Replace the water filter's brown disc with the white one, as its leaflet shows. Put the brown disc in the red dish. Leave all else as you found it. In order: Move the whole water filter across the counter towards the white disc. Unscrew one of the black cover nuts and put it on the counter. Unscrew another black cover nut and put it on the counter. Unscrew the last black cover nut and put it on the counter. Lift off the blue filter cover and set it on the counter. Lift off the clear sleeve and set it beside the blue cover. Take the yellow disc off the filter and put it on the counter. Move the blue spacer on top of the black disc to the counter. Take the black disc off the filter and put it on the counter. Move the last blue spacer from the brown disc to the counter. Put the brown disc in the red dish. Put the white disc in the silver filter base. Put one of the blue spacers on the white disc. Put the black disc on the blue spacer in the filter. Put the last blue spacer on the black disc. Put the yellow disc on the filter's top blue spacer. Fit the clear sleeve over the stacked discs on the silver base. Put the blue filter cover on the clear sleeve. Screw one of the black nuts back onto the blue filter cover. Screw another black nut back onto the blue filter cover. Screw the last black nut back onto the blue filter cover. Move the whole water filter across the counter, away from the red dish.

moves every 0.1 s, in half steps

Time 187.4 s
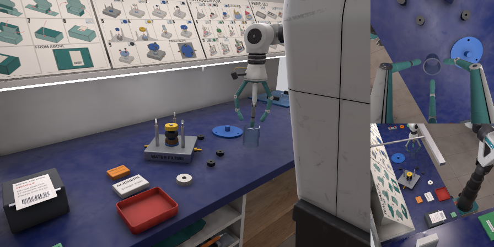C521 R560576464500600500522500598071t500458699i536521699m464521699e636495418

R430384481500498500500m499500501e463472524
R397400475i500500501
R365436469
R350466466500498498500
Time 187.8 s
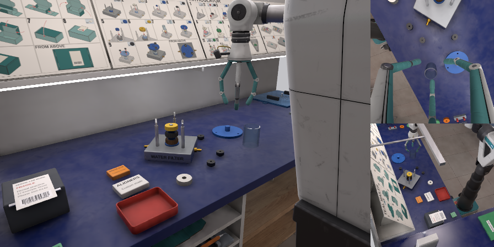C521 R542561461500600500521500598072t500458700i536521700m463522700e626491423

R344486465
R342494463500498500500
R342496463500498502500
R342498463
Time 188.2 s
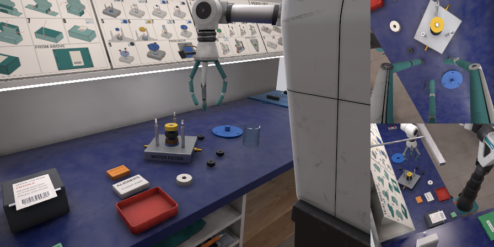C521 R514560455500600499520501598072t500458700i536521700m463521700e603492431

R346498463502498502500
R356500465502498500500e373500505
R387508473e398498500
R422516480502498500500
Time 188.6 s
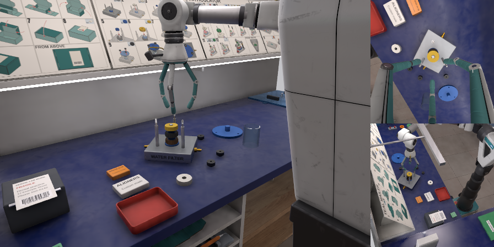C521 R491561450501600500519500598072t500458700i536521700m463521700e579492433

R461518489
hold
hold
R500500498500500502500
